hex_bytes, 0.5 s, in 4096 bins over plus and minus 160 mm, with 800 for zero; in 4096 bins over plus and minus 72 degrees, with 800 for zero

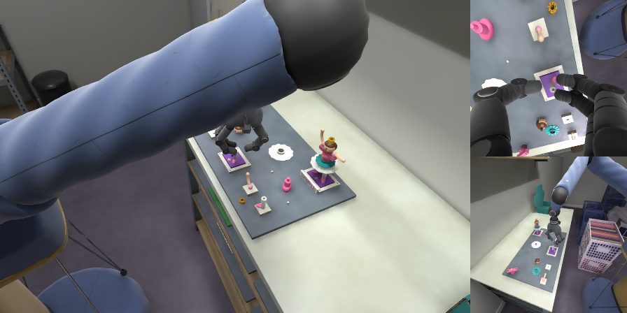R 23 668 727, -4 100 -1, -100 -4 -6, 22, tips 0 -23 158, 15 22 160, -15 21 160. Camera 764, 1 69 72, 100 -1 0

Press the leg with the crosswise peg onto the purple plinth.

D846397B0828802705DB9800800800800800800800800800
